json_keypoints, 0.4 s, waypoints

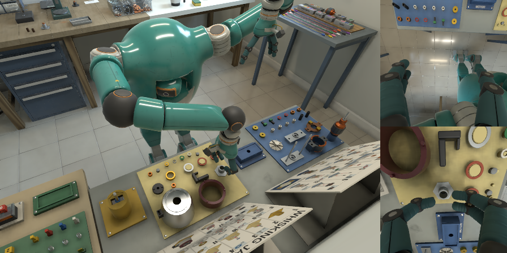R 506 19 41, 0 0 -100, -100 -2 0, 28, tips 0 -23 130, 12 22 131, -12 22 131. L 258 314 274, 0 0 -100, 0 -100 0, 126, tips 0 75 145, 12 -74 147, -12 -74 147. Base. Camera 849 -295 709, -61 32 -72, 46 89 1
{"right": {"points": [506.9, 19.7, 160.9, 530.5, 19.8, 40.8, 482.3, 19.0, 41.0], "thumb": [0.0, -23.1, 129.9], "index": [11.5, 22.0, 130.5], "middle": [-11.5, 22.3, 130.8]}, "left": {"points": [259.0, 313.7, 394.4, 258.6, 240.7, 274.3, 258.3, 386.8, 274.4], "thumb": [0.0, 75.1, 145.4], "index": [11.5, -74.0, 146.6], "middle": [-11.5, -74.0, 146.6]}, "base": [0.0, 0.0, 0.000]}

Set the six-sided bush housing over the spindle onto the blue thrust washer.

{"right": {"points": [509.8, 20.2, 128.9, 533.9, 20.4, 8.9, 486.0, 19.5, 8.9], "thumb": [0.0, -23.0, 130.0], "index": [11.5, 21.8, 130.4], "middle": [-11.5, 22.5, 130.8]}, "left": {"points": [259.1, 313.7, 394.2, 258.7, 240.7, 274.2, 258.5, 386.8, 274.3]}}
